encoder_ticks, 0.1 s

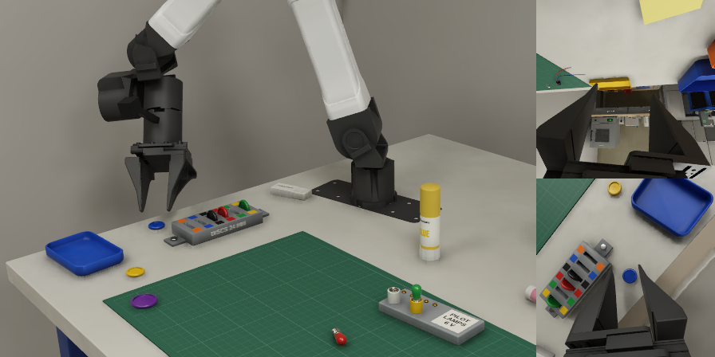R joints -59 18 117 52 56 80, 321 -479 838, 43 36 -83, 64 -77 -1, 35. L joints -16 -30 132 42 67 -42, 316 333 925, 62 -22 -75, 49 86 15, 75. Camera 1028 450 1296, -66 -66 -35, -69 72 -5
1379,2249,3377,2636,2691,2955,35,1867,1711,3547,2530,2813,1575,75

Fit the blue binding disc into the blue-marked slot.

1373,2266,3377,2625,2691,2946,35,1867,1711,3547,2530,2813,1575,75
